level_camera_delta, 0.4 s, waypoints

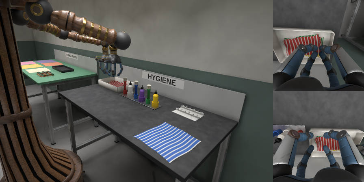R -195 359 1472, 0 100 0, -2 0 100, 56, tips 0 -38 179, 38 0 179, 0 38 179, -37 0 179. L -296 385 1651, 0 100 0, -100 0 -3, 14, tips 0 17 179, 17 0 179, 0 -17 179, -17 0 179. Base. Camera 529, 1 33 94, 100 -2 0

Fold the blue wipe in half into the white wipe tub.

R487500481500499500501t500500500i500500500m500500500r500500500 L485496477500501500523t500513500i513500500m500487500r486500500
